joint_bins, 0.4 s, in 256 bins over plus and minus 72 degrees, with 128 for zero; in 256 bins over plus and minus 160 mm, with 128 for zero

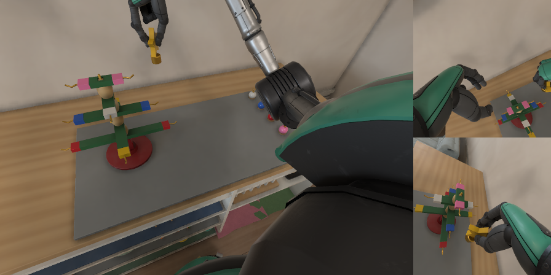R joints 61 40 -14 90 69 -101 -19, 545 -272 373, 0 1 -100, 72 69 1, 7, tips 15 35 124, 24 56 126, 6 58 125, -10 43 56, -22 41 51. L joints 109 -8 -34 41 48 -96 27, 588 -69 577, -5 -21 -98, -96 29 -1, 42, tips 15 -18 124, 24 -75 125, 6 -76 125, -10 -40 66, -21 -39 60. Torso joints 288. Base. Head -40 46. Camera 96 -52 579, 47 -45 -76, -64 -76 5

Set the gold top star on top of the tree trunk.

135 128 113 151 108 125 188 0 128 128 128 128 128 128 128 128 128 128 128 128 128 128 128 129 128 128 127 128 128 128 111 128 128 128 128 128 128 128 128 128 128 128 128 128 128 128 127 128 128 128 128 128
